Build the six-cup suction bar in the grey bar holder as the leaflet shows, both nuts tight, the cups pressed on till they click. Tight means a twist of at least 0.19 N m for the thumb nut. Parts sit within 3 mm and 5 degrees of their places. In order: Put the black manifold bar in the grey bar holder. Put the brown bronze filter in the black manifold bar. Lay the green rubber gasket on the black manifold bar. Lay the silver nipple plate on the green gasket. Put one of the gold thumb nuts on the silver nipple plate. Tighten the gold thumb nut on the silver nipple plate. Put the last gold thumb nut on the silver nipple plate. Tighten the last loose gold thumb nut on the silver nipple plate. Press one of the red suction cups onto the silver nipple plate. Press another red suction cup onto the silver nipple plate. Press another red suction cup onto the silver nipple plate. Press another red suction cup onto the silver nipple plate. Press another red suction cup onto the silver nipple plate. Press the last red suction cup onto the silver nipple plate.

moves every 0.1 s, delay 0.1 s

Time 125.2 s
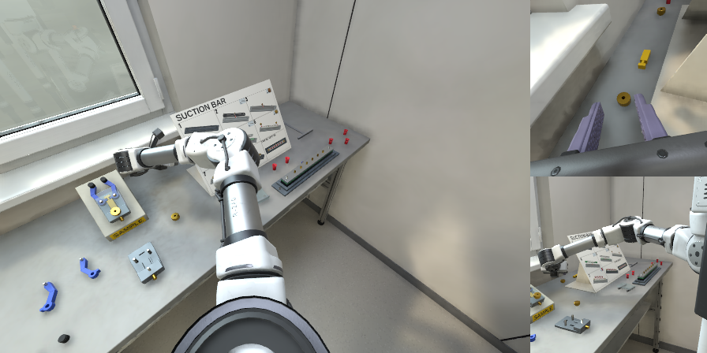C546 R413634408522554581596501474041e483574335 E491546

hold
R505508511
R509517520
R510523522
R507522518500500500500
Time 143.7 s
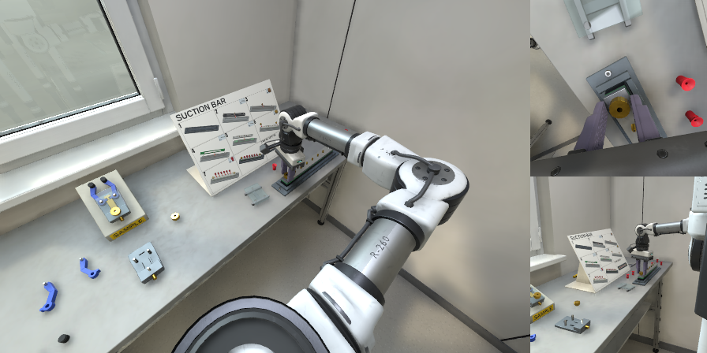C546 R518638383500600500435500576031e565568305 E491546

R500500500500443500500
R500501500499444500500
R500501500499447500469
R500500500500465500500
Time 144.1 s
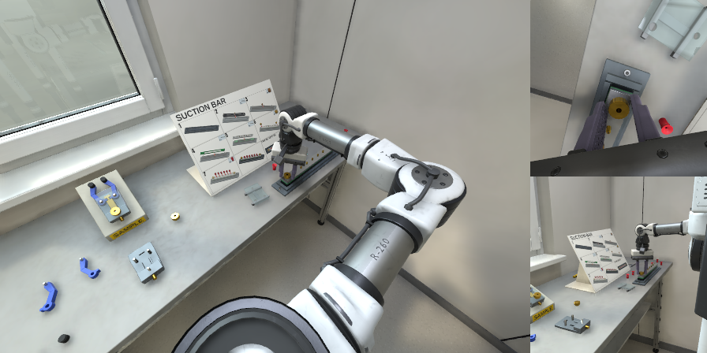C546 R518639382500600500400500504031e565571306 E491546

R500499500500485500500
hold
hold
hold
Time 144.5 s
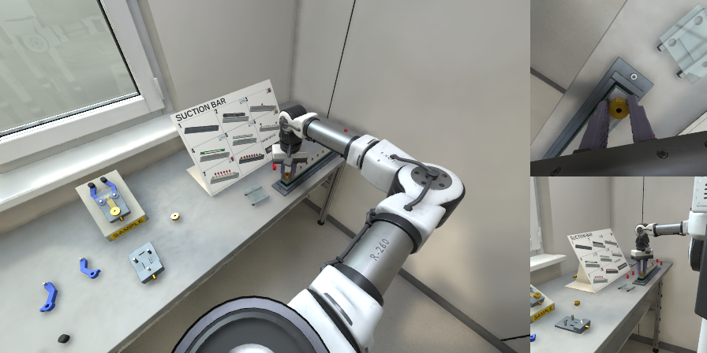C546 R518638382500600500400500491024e565571306 E491546

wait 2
R500500500500523500500
R500500500500546500500
R500500500500556500500
R500500500500557500500
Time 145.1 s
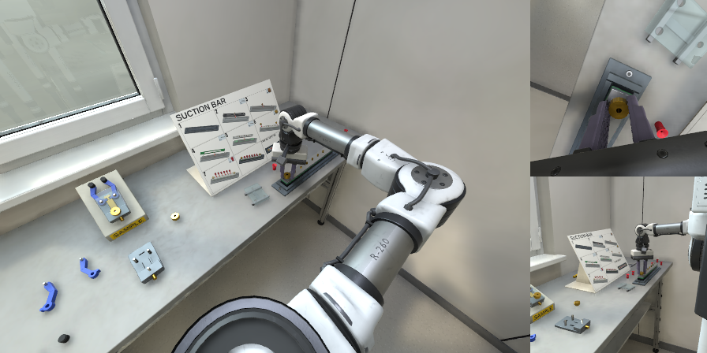C546 R518638383500600500406500533024e565570306 E491546

R500500500500557500500
R501500500500557500500
R501500500500557500500
R501500499500557499500
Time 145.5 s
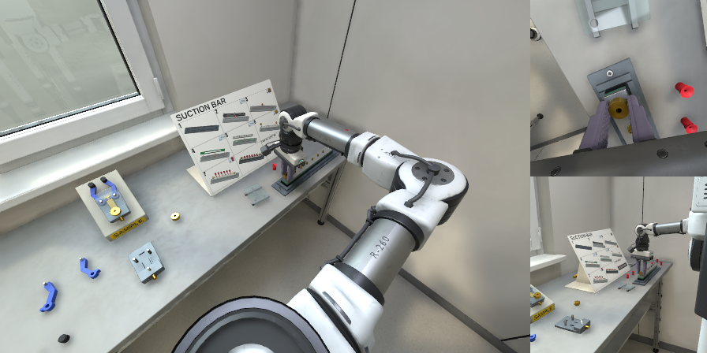C546 R518638383499600500461500592024e565567306 E491546

R501500499500557499500
R501500499499557500500
R501500499499557500500
R501500498499557499500
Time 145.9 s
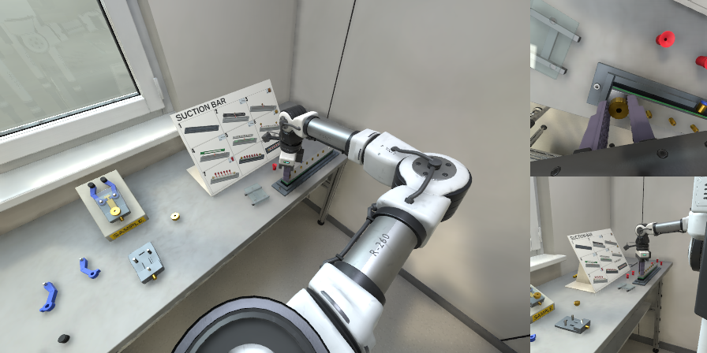C546 R518638383499600501542500591024e564564306 E491546

R501500498499557499500
R501501498499556500500
R500501498499556500500
R500501497499557499500
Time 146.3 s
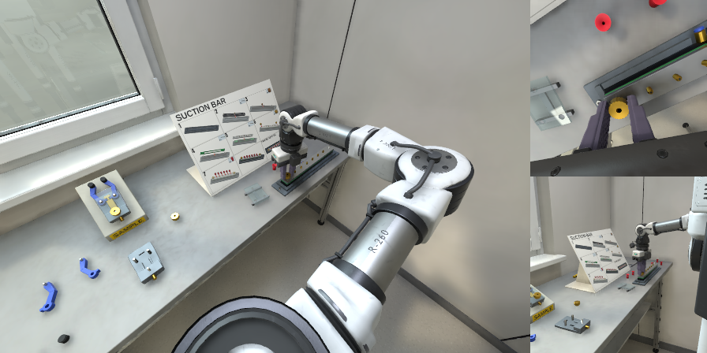C546 R518638383499600501598501520024e563561306 E491546

R500501497499557499500
R500500497499557499500
R500500497499557500500e497493501
R499500497499557500500
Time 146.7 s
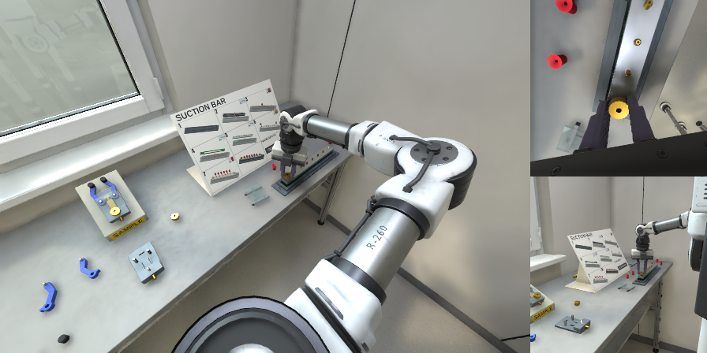C546 R518639383500600501586501449024e562557306 E491546

R499500498499557500500
R499500498499556500500
R499500498499556500500
R499500498499557500515
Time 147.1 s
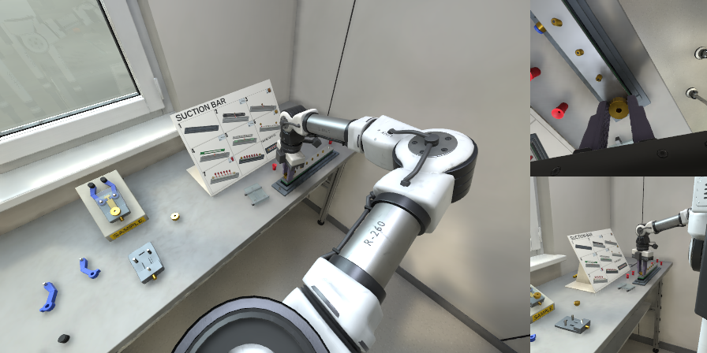C546 R518639383500600500521500402024e560553306 E491546

R499500499499557500507
R499500499500553500500
R499500499500535499500
R499500499500511500500
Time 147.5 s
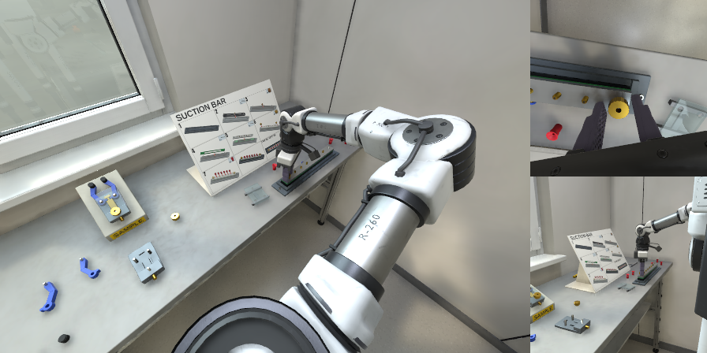C546 R518639382500600500446500416031e557548307 E491546

R499500500500480500500
R500500500500456500500
R500500500500445500500
R500501500500443500500
